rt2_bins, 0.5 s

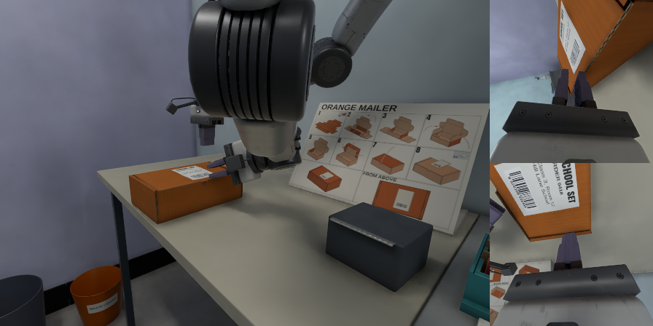R 520 -57 151, 0 0 -100, 100 -1 0, 0. L 393 9 101, 85 39 -35, -38 1 -93, 13. Base. Camera -85 368 260, 70 -67 -23, -69 -72 1

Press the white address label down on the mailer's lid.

0 140 175 83 128 128 128 255 127 131 96 100 124 59 219 128 128 128
